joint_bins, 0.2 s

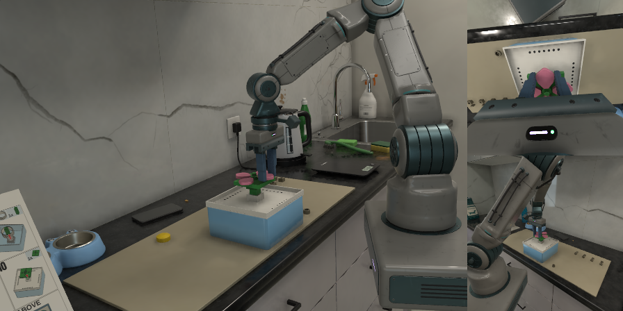R joints 83 35 84 127 -44 57 -128, 413 -103 173, 1 0 -100, 43 91 0, 36. Torso joints 554. Base. Camera 260 975 506, 21 -95 -25, -98 -20 -7

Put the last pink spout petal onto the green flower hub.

126 128 126 129 126 126 130 55 128 128 128 128
